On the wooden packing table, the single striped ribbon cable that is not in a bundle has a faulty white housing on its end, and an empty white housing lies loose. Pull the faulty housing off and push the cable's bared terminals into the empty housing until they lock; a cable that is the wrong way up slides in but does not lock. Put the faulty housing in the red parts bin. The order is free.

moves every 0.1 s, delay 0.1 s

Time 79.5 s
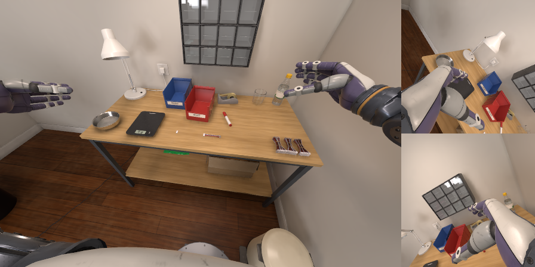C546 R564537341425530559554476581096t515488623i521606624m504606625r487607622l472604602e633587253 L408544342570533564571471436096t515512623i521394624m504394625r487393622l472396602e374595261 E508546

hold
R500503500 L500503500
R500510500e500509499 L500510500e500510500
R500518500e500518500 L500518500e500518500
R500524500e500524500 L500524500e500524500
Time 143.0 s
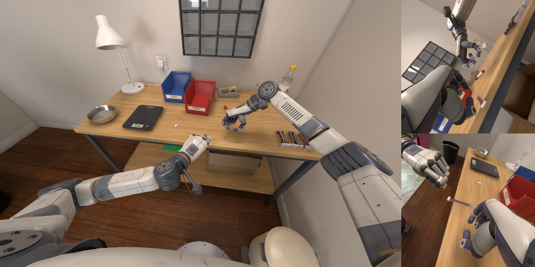C546 R538610367489596474407499536006t517531607i518562607m506543574r490540566l478539559e600577301 L504615349517567572436563456008t518470606i518437608m506457574r490460566l478461559e398607291 E508546

R489505500501498499500 L499512495517490484500e515532462
R489504500502498500500 L500514496518491484500e517528466
R488504500502498500500 L500514496518491484500e519523474
R488505500502498499500 L500515497518492483500e521519484
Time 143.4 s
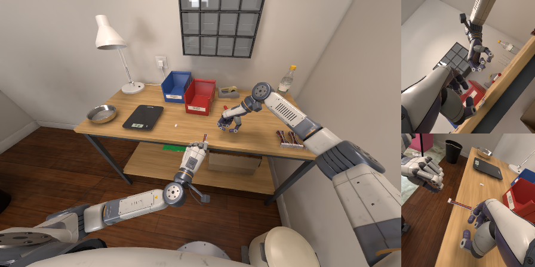C546 R533611367491597476406500533006t517531607i518562607m506543574r490540566l478539559e598577302 L503617347518544588459585466008t518470606i518437608m506457574r490460566l478461559e403620276 E508546

R489505500502498499500 L500514500518493483500e523515493
R489505500502498500500 L500515503519494483500
R489504500501498500500 L500514505518495484500
R490504500501498499500 L500513508516497487500
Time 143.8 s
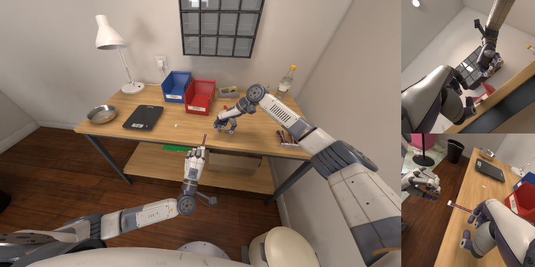C546 R528613367493597479405500531006t517531607i518562607m506543574r490540566l478539559e596578303 L503622347516517597484598486008t518470606i518437608m506457574r490460566l478461559e412627272 E508546

R492503500 L500511510513499490500
R494502500501499500500 L500508509510500493500
L500505505506500496500
hold
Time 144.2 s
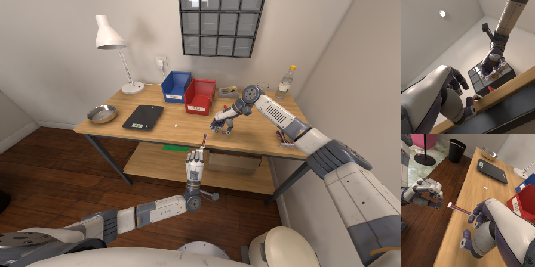C546 R525615367494598479404500528006t517531607i518562607m506543574r490540566l478539559e593579304 L503626351515494599500600506008t518470606i518437608m506457574r490460566l478461559e421629276 E508546

hold
hold
L499500506500504500500
L499500511500507500500
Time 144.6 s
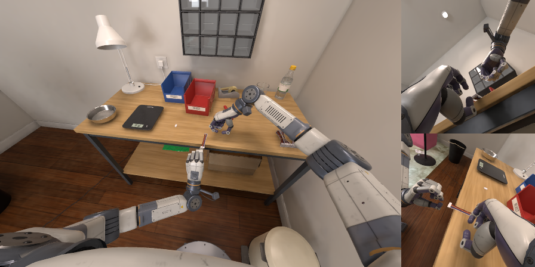C546 R525615367494598480404500528006t517531607i518562607m506543574r490540566l478539559e593579304 L503626351515493599501600507008t518470606i518437608m506457574r490460566l478461559e422629276 E508546

L500500512
L502499509
R500500500 L502499507499501500500
L502500507
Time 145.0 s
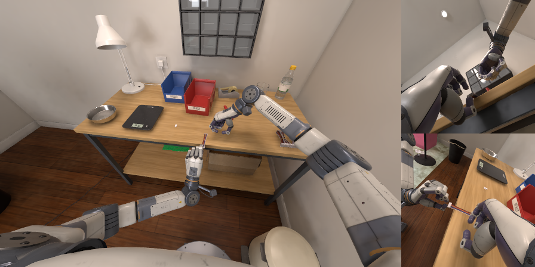C546 R525615367494598480404500528006t517531607i518562607m506543574r490540566l478539559e593579304 L503626355521493597501600507008t518470606i518437608m506457574r490460566l478461559e421628279 E508546

L501500508500500500500
L501499507
L501499504
hold
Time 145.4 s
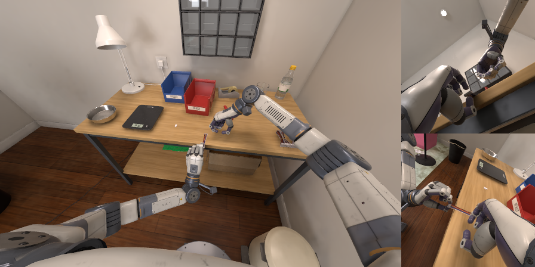C546 R525615367494598480404500528006t517531607i518562607m506543574r490540566l478539559e593579304 L504626358521493597501600507008t518470606i518437608m506457574r490460566l478461559e422628281 E508546

hold
Lt500495500i500505500
hold
Li501505500
Lt500498500i501505500
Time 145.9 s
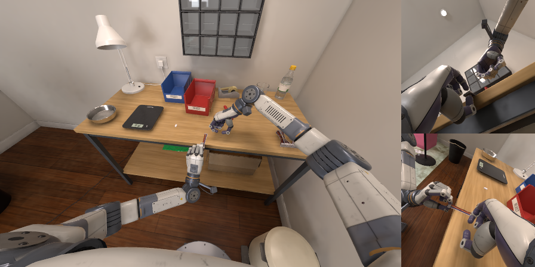C546 R525615367494598480404500528006t517531607i518562607m506543574r490540566l478539559e593579304 L504626358521493597501600507003t518466606i518440608m506457574r490460566l478461559e422628281 E508546

Li501505500
Lt500499500i500505500
Lt500498500i500505500
Lt500497500
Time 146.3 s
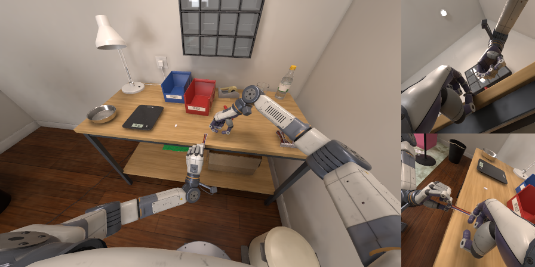C546 R525615367494598480404500528006t517531607i518562607m506543574r490540566l478539559e593579304 L504626358521493597501600507000t518464606i519445608m506457574r490460566l478461559e422628281 E508546

Lt500497498i501504497
Lt502488492i503512491m500500498r500500498l501500498
Lt503480485i505519484m500500497r500500497
Lt503479485i505520484m500500497l501500497
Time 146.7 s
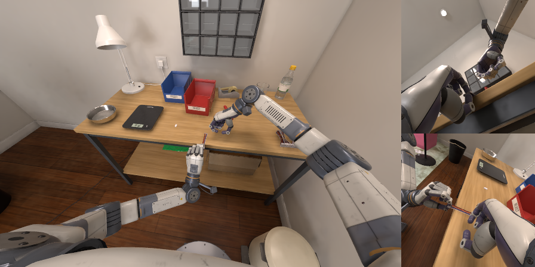C546 R525615367494598480404500528006t517531607i518562607m506543574r490540566l478539559e593579304 L504626358521493597501600507000t518463606i519448607m506457573r490460566l479461559e422628281 E508546

Lt503479486i505520484m500500497r500500497
Lm500500497r500500497l500500498
Lm500500497l500500498
Lm500500497r500500497l500500498
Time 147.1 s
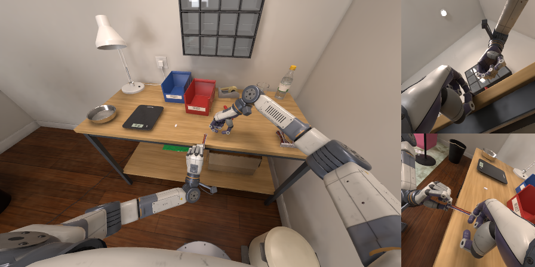C546 R525615367494598480404500528006t517531607i518562607m506543574r490540566l478539559e593579304 L504626358521493597501600507000t518461605i519448607m506457569r490460562l479460556e422628281 E508546

hold
Lm500500497r500499497l500499498
Rt500505500i500496501 L500498500
L500494498
Ri500495500 L499489495502499505500m500499498r499499498l500499498
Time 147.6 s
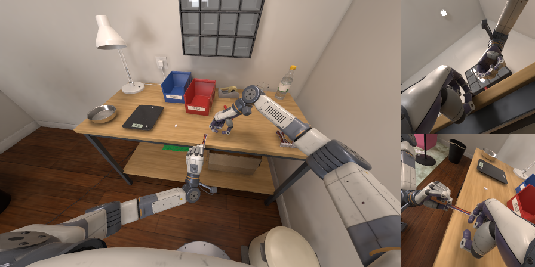C546 R525615367494598480404500528005t517532607i518562608m506543574r490540566l478539559e593579304 L504626358521493597501600507000t518461605i519448607m507457565r490459558l479460553e422628281 E508546

Ri501494500 L499484490505497515500
Ri501494500 L500484488507497523500
Rt500496500i501495500 L500488489507497527500m500499499r500498499
Rt500499499i500498499 L500492491506497527500
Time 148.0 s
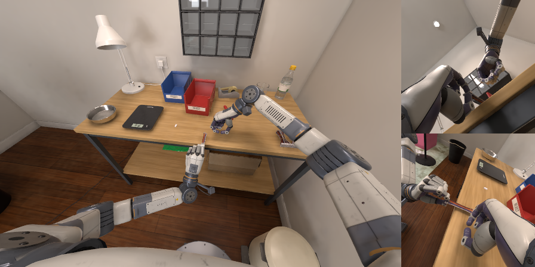C546 R525615367494598480404500528000t517536607i519555608m506543574r490540566l478539559e593579304 L504620355520491598483598512000t518461605i519448607m507456563r490459556l478459551e416625281 E508546

Rt501503498i501497498m500500498r500501498 L500495492505496527500
Rt500504500i500498500m500501500r500501500 L500496493504496528500
Rt500504500i500498500 L500497493504497528500
Rt500504501m500500501r500500501 L500498494504497528500
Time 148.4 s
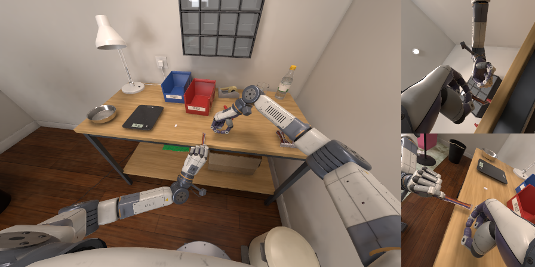C546 R525615367494598480404500528000t518537606i520552607m506543573r490541565l478539559e593579304 L504618351517492598447583516000t518461605i519448607m507455563r490457556l478459551e406621280 E508546

Rt500504500 L500499494504497527500
Rt500505500 L501499495504497527500
Rt500502498i500497498m500500499r500500499 L500499495504497528500
Rm500500497r500500497l501501498 L500499496504497528500
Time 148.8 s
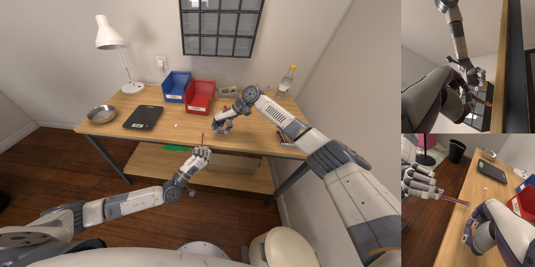C546 R525615367494598480404500528000t517540607i519552608m506543574r490541566l478539559e593579304 L504617349516493598419556517000t518461605i519448607m507455563r490457556l478459551e399617278 E508546

Ri501496498 L500500497504498528500e492496495
Rm500500497r500500497l501500497 L501499497504498528500
Rm500500497r500500497l500500498 L501498497504498527500e492486515
Ri500498499 L501499498503498528500
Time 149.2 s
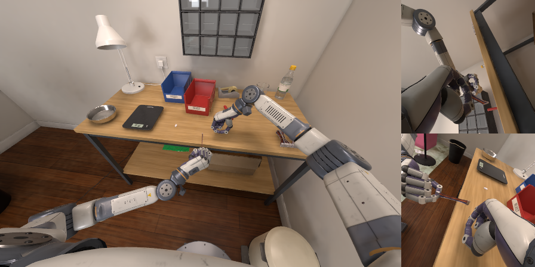C546 R525615367494598480404500528000t517540606i519551608m506543571r490541563l479540557e593579304 L504617348515494599403519516000t518461605i519448607m507455563r490457556l478459551e396615276 E508546

Rm500500498r499501498l500501499 L501501499503498528500
L501502499503499528500
L500501499503499529500
R496501500501499500500 L500501499503499529500
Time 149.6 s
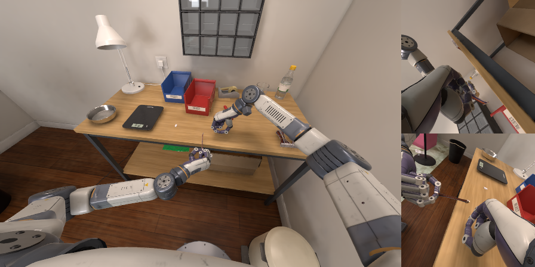C546 R525615367494598480404500528000t517539606i519551608m506544569r490541561l479540555e593579304 L504617347515494599403481513000t518461605i519448607m507455563r490457556l478459551e394607287 E508546

R490502499503498499500 L500502499502499529500
R486504497504498499500i501499499 L500502499502499529500
R484504497504498499500 L500502500503499529500
R484505497503498499500 L501502500503499528500
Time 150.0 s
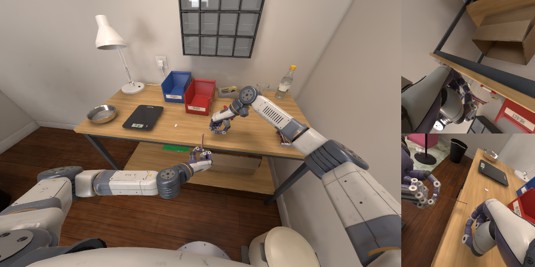C546 R521615367495598483404500526000t517539606i519551608m506544568r490541561l479540555e592579304 L504618347515496599418444510000t518461605i519448607m507455563r490457556l478459551e397599300 E508546

R483504497503497499500 L501502500503499528500e525490527
R484505497504497499500 L500502500503499528500
R484504497504498500500 L500502500503499528500
R484504497504498500500 L501503500502498528500
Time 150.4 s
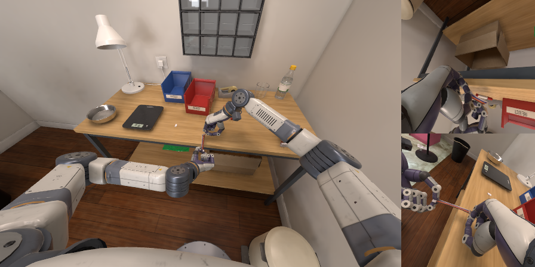C546 R515617366497599487403500523000t517540606i520551608m506544568r490541561l479540555e589580305 L504618346516497599446416506000t518461605i519448607m507455563r490457556l478459551e406595310 E508546

R484504497504498499500 L501505500502498528500
R485504497503498499500 L500508500503499526500
R487504498503498499500 L500511501503499523500
R490503498502498500500 L500513500502499517500
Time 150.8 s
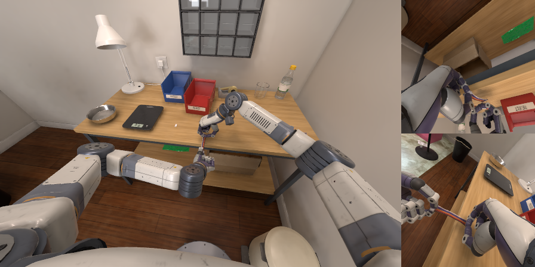C546 R509619365498600492402500520000t517540606i520551608m506544568r490541561l479540555e586581306 L504620346515499599482402502000t518461605i519448607m507455563r490457556l478459551e418593317 E508546

R492502498502498500500 L501515500501499511500
L500513500500500505500
R498501500 L500507500
hold
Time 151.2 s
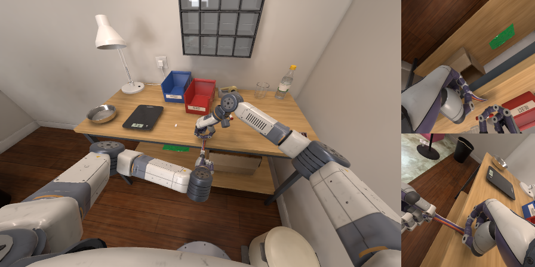C546 R505620364499600495402500518000t517540606i520551608m506544568r490541561l479540555e585582306 L504626346515500599500400500000t518461605i519448607m507455563r490457556l478459551e424594319 E508546

hold
hold
R501507500
R501514500e501503498
R501517500
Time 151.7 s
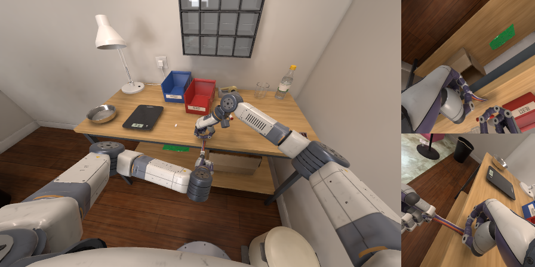C546 R505621364499600495402500518000t517540606i520551608m506544568r490541561l479540555e585582306 L504626347515500599500400500000t518461605i519448607m507455563r490457556l478459551e424594319 E508546

R501512500
R500510500
R500508500
R500508500
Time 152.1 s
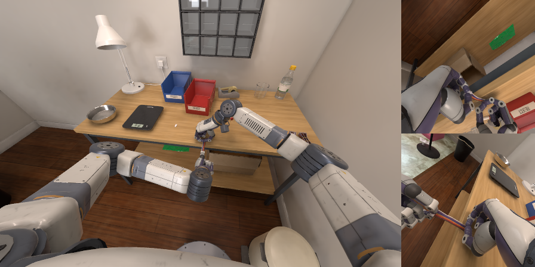C546 R506626364499600495402500518000t517540606i520551608m506544568r490541561l479540555e585584305 L504627347515500599500400500000t518461605i519448607m507455563r490457556l478459551e424595318 E508546

R500507500
R500509500t501510495i501491495
R501511500t503518489i503484489m500500499r500500499l500500499
R501511500t504522485i504480485m500500497r500501498l500501498
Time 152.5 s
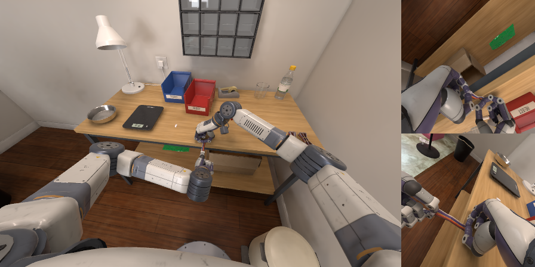C546 R505628365498600495402499518000t517540605i520551606m506544568r490541561l479540555e584585306 L504627347515500599500400500000t518461605i519448607m507455563r490457556l478459551e423595319 E508546

Rt504523485r500501497
Rm500500497l500501498
Rm500501498r500501498l500501498
Rm500501498r500501498
